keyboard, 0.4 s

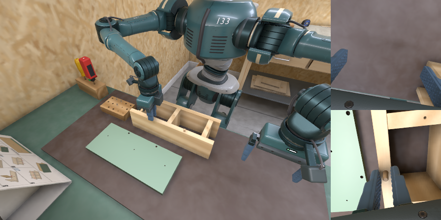R -61 453 437, 1 100 0, 36 0 93, 16. L 261 395 195, 0 100 0, -87 0 49, 110. Base. Camera 1429, -1 70 72, 100 2 0

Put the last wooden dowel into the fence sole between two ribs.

R> a1 r9 s1
